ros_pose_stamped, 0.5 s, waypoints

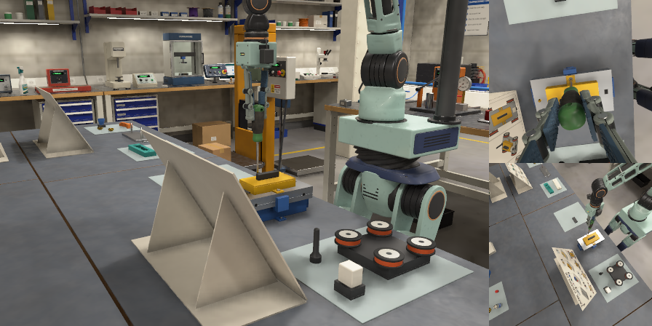R 410 -105 271, 0 0 -100, -99 -12 0, 31. Base. Camera 1078 878 442, -52 -81 -26, -84 54 0
pose: {position: {x: 0.4102, y: -0.1049, z: 0.2712}, orientation: {x: 0.749, y: -0.663, z: 0.000, w: 0.001}}
gripper: {position: 0.0308}
base: {forward: 0.0000, left: 0.0000, turn_left: 0.000}

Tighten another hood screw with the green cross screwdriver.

pose: {position: {x: 0.4159, y: -0.1013, z: 0.2718}, orientation: {x: 0.986, y: -0.164, z: -0.003, w: -0.002}}
gripper: {position: 0.0000}
base: {forward: 0.0002, left: -0.0003, turn_left: 0.000}
